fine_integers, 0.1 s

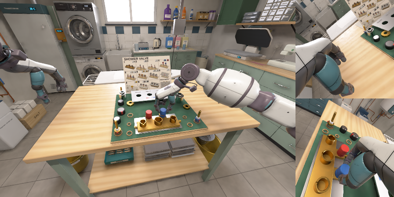R 715 -191 77, -1 -1 -100, 30 95 -1, 14, tips 21 34 153, 23 83 154, 9 54 86. L 721 317 236, 1 -1 -100, -98 18 -1, 75, tips 21 -11 154, 30 -105 155, 6 -106 154. Base. Head -10 33. Camera 238 -16 481, 83 -14 -54, -17 -99 0
71453,-19127,7662,-4729,-30931,172,1395,2137,3409,15293,2312,8333,15435,897,5354,8574,72112,31744,23647,-20144,24092,-131,7453,2141,-1068,15358,2977,-10546,15487,595,-10575,15445,0,0,0,-1731,5765

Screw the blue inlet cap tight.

71488,-19048,7839,-10157,-29664,-20,0,2280,4840,14946,2512,6865,15082,897,5353,8178,72150,31809,23599,-20149,24089,-115,7508,2156,-1028,15358,2973,-10568,15486,595,-10596,15449,17,-9,-1,-1731,5787
